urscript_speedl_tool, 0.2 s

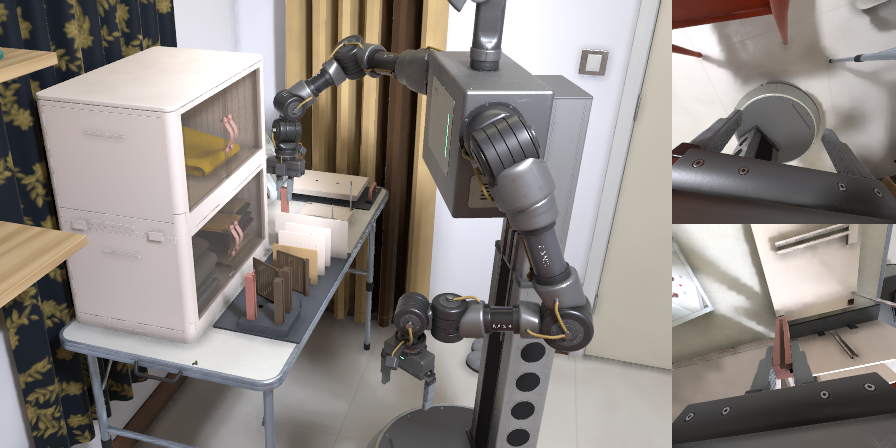R -146 855 1926, -4 99 -13, 95 0 -31, 19. L 174 1015 1216, 0 100 1, -70 -1 71, 110. Base. Camera 1006, 1 44 90, 100 -2 0

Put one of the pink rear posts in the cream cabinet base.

speedl(in_tool([0.001, -0.002, 0.004, 0.00, 0.00, 0.00]), a=5) # right
rq_move(255) # right
speedl(in_tool([0.000, 0.000, 0.000, 0.00, 0.00, 0.00]), a=5) # left
rq_move(0) # left
set_base([0.000, 0.000, 0.00])
